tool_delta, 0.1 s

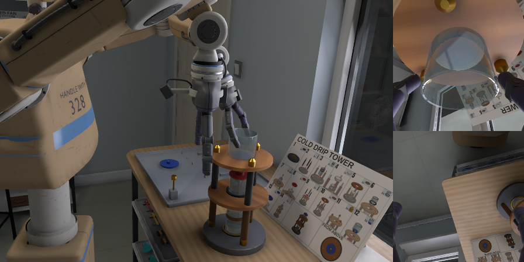R 25 277 678, 0 100 0, -10 0 100, 126, tips 0 -74 146, 0 74 147. L 147 352 989, 39 91 -16, 39 0 92, 90, tips 0 54 146, 0 -53 147. Base. Camera 687, 2 33 95, 100 -5 0

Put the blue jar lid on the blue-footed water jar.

R500500500i500500500 L497500492500500500505t500502500i500497500 B500500500
